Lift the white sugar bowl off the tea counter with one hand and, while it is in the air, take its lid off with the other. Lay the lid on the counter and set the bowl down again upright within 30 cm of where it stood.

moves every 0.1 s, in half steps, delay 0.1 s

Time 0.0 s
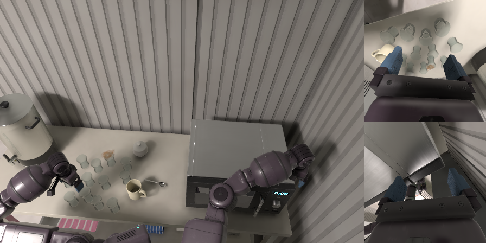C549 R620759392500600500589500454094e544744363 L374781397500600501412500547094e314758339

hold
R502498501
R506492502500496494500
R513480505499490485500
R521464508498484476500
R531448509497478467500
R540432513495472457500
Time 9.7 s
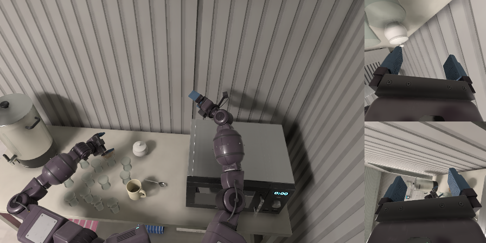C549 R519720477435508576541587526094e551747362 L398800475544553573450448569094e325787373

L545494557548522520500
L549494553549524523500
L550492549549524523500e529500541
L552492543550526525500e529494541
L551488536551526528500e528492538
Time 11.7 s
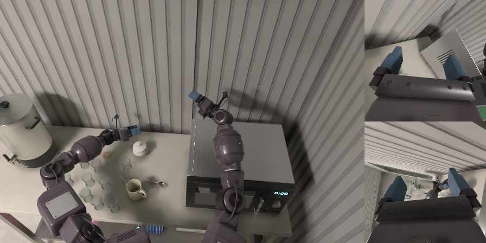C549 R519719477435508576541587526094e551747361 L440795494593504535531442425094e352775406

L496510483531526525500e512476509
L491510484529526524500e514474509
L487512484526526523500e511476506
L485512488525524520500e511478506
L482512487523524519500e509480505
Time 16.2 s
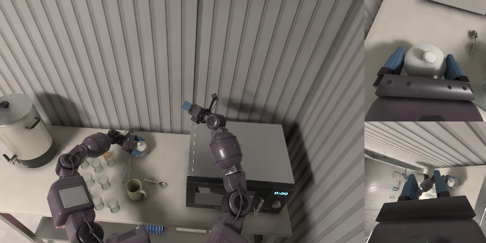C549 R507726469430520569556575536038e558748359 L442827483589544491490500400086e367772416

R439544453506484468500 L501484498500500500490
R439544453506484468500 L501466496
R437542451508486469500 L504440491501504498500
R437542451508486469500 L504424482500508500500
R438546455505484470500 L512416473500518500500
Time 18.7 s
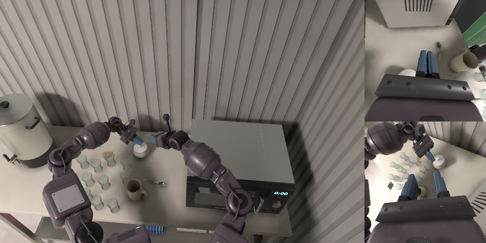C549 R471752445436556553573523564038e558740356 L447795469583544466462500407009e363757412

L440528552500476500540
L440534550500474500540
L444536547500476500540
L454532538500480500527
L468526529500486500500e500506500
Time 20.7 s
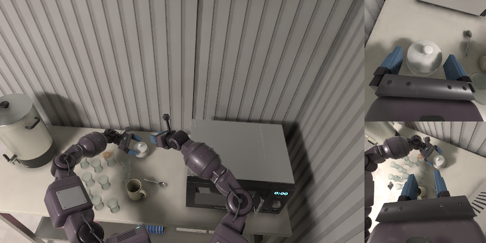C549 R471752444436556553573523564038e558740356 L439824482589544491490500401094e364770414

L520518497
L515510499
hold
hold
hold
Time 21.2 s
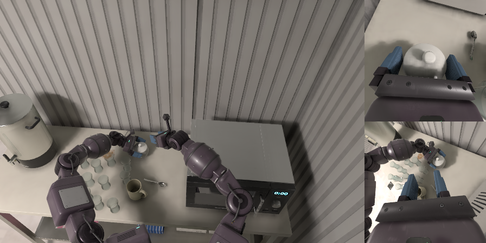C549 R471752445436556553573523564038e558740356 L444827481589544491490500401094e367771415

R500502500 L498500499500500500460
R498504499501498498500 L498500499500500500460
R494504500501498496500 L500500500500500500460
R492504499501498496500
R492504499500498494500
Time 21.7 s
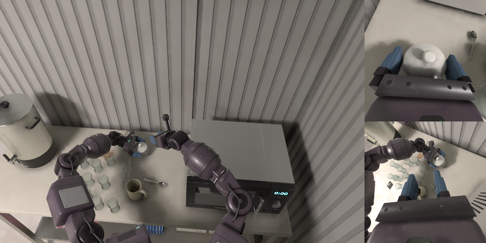C549 R471753444436556553573522565038e558740356 L444827481589544491490500400094e366771415

R493508497500498494500 L500500500500500500490
R488508498501496492500 L500500500500500500490
R488510498503496493500 L500498500500500500490
R486512497504496491500 L500486500
R485514494502496490500 L501468498
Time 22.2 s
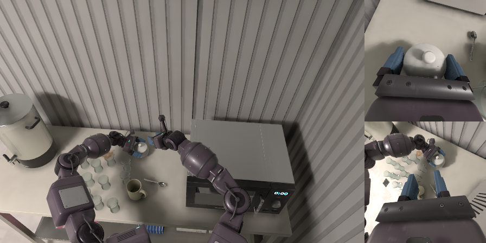C549 R468755444438559552572517567038e555739357 L444827481589544491490500401087e367771415

R483514494502496490500 L503444493500502500500
R482514496502496490500 L506426485500508500500
R486514497502496490500 L510416474500518500500
R488514498503496493500 L515416465500528500500
R490512498503496493500 L519418454500532500500e503464497
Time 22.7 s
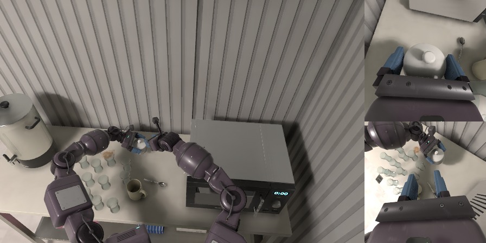C549 R464758443442564551571509570038e552738358 L445813478589544486484500401087e364764413

R490512498500496494500 L522420446500534500500e502464494
R490506498500496494500 L523424438500532500500e501468496
R492508499502498494500 L524432436500532500500e501474496
R493506502502498494500 L527436433499530497500e501474496
R494508500502498494500 L531440430499528497500
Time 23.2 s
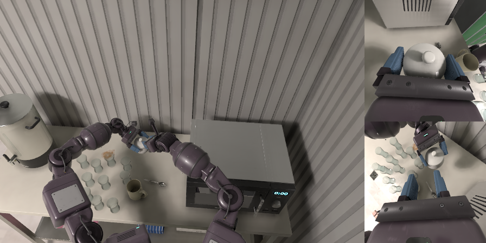C549 R462761443444566550569504572038e549738359 L450794464581545462458500409087e364756412

R495506502501498496500 L531444428500526500500
R493504502501498496500 L529450430500524500500
R495504502500498496500 L524460441500520500500
R495506502 L516472457500514500500
R499504504501498498500 L508484478
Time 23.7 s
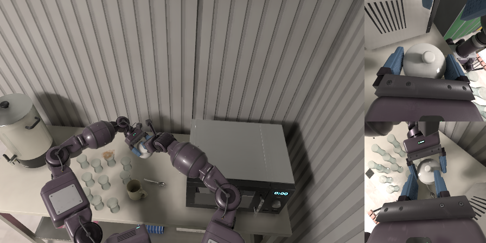C549 R460762443446568550568501573038e547738360 L458781447571544445439500421087e364751411

L503494493
hold
hold
R492510503
R486522510
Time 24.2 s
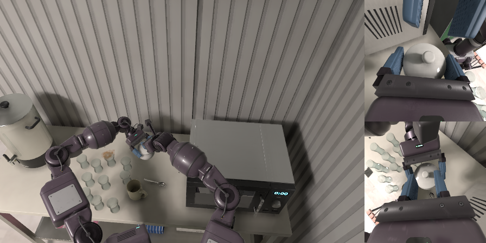C549 R460763444446568549567500574038e547738361 L459779444569544443437500423087e364750411

R482530514e479510511
R481530516
R484522513
R488520510
hold
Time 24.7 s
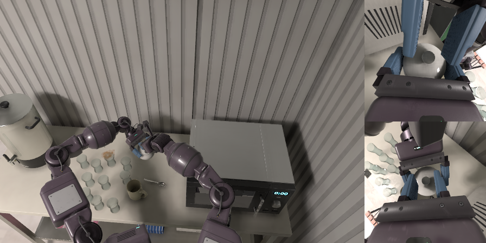C549 R456769447446568549567500574038e542741363 L459779444570544443437500423087e364750411

hold
R498498499
hold
R498500499500500500462
hold
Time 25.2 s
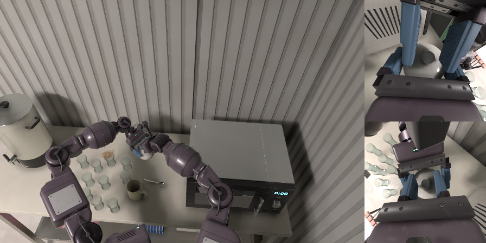C549 R455770448446568549567500574038e541742364 L459779444570544443437500423087e364750411

hold
hold
R500500500
hold
R500500500
R500490500
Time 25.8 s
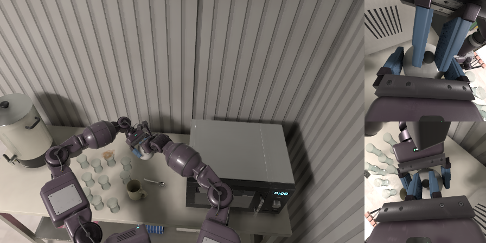C549 R455770448446568549567500574019e541742364 L459779444570544443437500423087e364750411

R501478498
R508468490
R516466480500502500500
R532472461500512500500
R540484445500524500500e551436455
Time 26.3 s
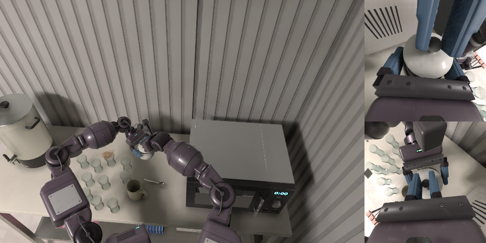C549 R457764445447568550568500573019e543739362 L459779444570544443437500423087e364750411

R542502433500534500500e548424446 L497504507500498500500
R539520429500536500500e535426447 L491510518500494500500
R538542429498538499500e528442453 L485520533500490500500
R536556428497538501500 L481528544500486500500
R531566428497536501500 L480532552500484500500
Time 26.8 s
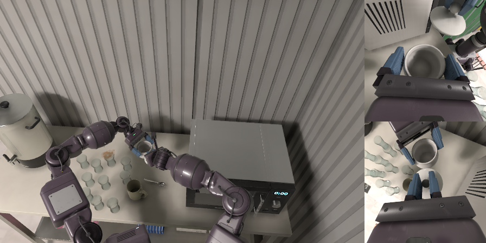C549 R467769428464568564587499550019e553723350 L457782449572544447441500420087e364751411

R529572430498534499500 L476536553500482500500
R526580437500532500500 L478538554500480500500
R524586443500532500500e503524514 L478542554500478500500
R520592448499530502500e495534524 L480542552500478500500
R518592453500528500500e489542530 L478544552500476500500
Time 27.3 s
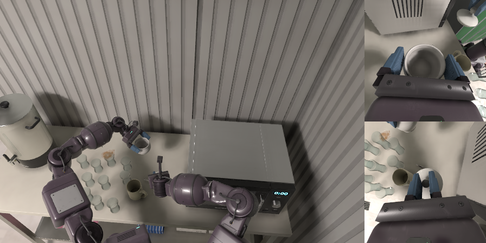C549 R474788411484568571597500523019e557723349 L451792463580544460455500411087e364755412

R515596461500528500500e484554537 L479546550500476500500
R513600464498526499500e479560539 L480550548500474500500
R509602469497520501500e481566538 L481552544500474500500
R507602475500514500500e485572535 L483556539500474500500
R506596483e489572530 L487556534500474500500
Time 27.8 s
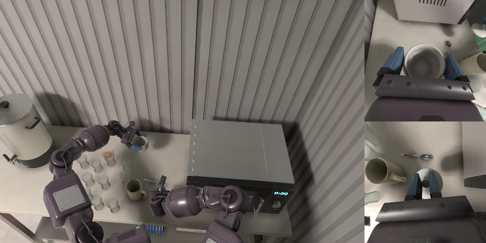C549 R478813402498568573600500502019e553737357 L446805475587544478476500403087e364760413

R504586489500502500500e492566522 L489556528500476500500
R503566493e494550515 L490556520500484500500
R501546496 L494554515500492500500
R499532497 L496544509
R501524498 L499532504
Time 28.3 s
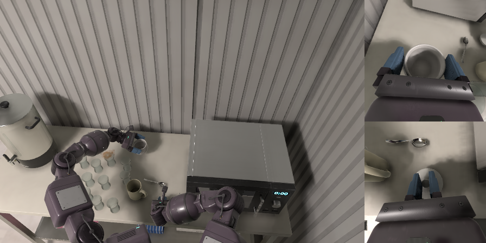C549 R478831400500568573600500500019e551752363 L444819481589544491490500401087e364766414

R501514498 L498518499e507502505
L498504499
hold
hold
R500500500500500500500
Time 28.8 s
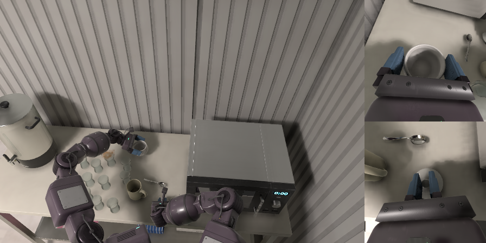C549 R478833399500568573600499500019e551754363 L444822481589544491490500401087e366768415

hold
hold
hold
R500500500500500500521 L500498500
hold
hold
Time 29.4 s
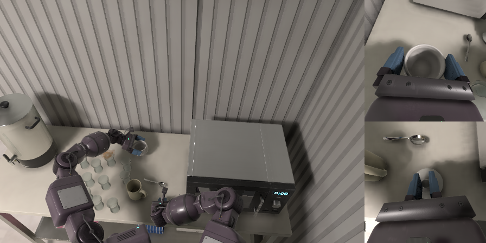C549 R478833399500568573600499500019e551754363 L444822481589544491490500401087e366768415

hold
hold
hold
hold
R500488500499500502500 L500504500
R499474497 L500512500
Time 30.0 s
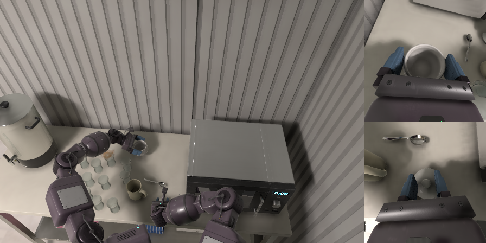C549 R478833399501568573600499500040e551754363 L444822481589544491490500401087e366768415

R500452496e506460489 L500516500
R501434492e506444483 L500516500
R501418492e508434478 L500512500
R499416485e509436476 L501508498
R499430485e508446478 L500508500
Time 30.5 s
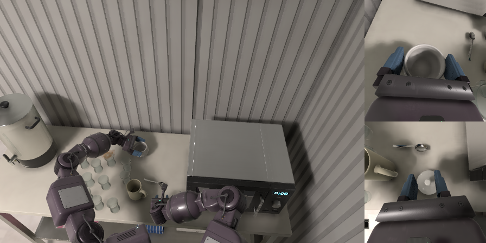C549 R478820398500568573600500500040e553744360 L444826481589544491490500401087e366770415

R500448487e504460482 L500508500
R500472494
R500490496 L498502499
R500498500
hold
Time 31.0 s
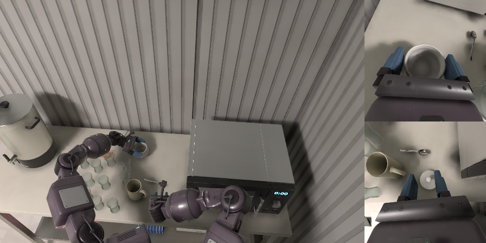C549 R478808395500568573600500500040e554735356 L444827481589544491490500401087e366771415

hold
hold
L500502500500500500510
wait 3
L497494501
L487484501
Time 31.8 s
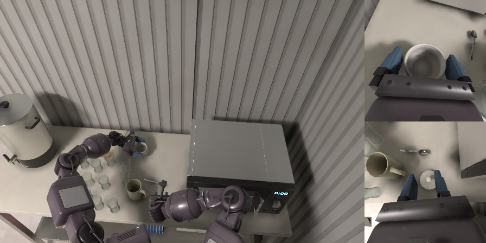C549 R478808396500568573600500500040e554735356 L444828481589544491490500401094e366771415

L473468503
L460450504
L453430506
L451416505
L456414503
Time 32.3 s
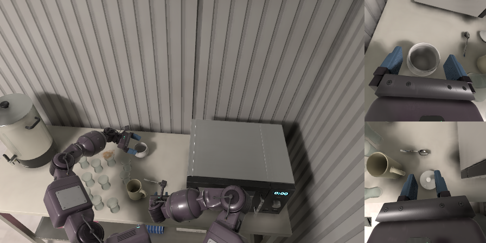C549 R478808396500568573600500500040e554735356 L436818482589544491490500401094e362766412

L467428503e483464483
L480452503
L493476502
L497494501
hold
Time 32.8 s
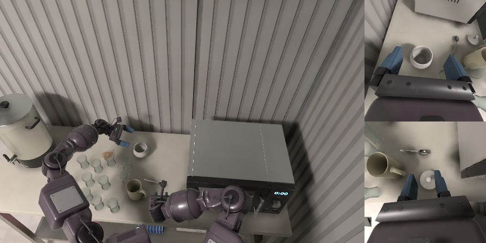C549 R478808396500568573600500500040e554735356 L429803483589544491490500401094e358759409

hold
hold
hold
hold
hold
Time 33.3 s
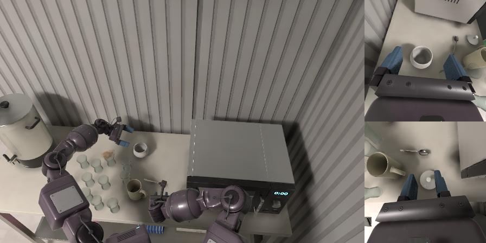C549 R478808396500568573600500500040e554735356 L429802483589544491490500401094e358759409

hold
hold
hold
hold
hold
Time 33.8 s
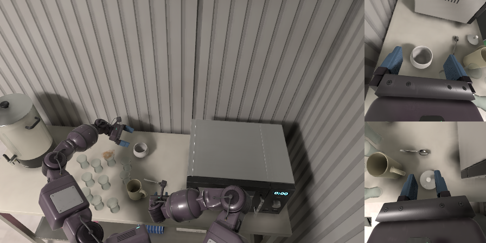C549 R478808396500568573600500500040e554735356 L429802483589544491490500401094e358759409

done
